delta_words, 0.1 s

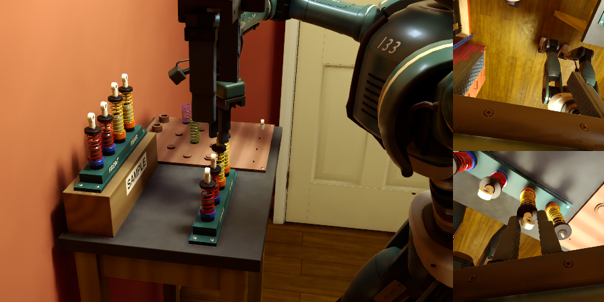R -10 406 930, 0 100 1, -57 0 82, 23. L -7 159 479, 0 100 0, 19 0 98, 110. Base. Camera 547, 1 43 90, 100 -1 0

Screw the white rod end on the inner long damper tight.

R right 1 ccw 17 close 23 L right 0 B500500500
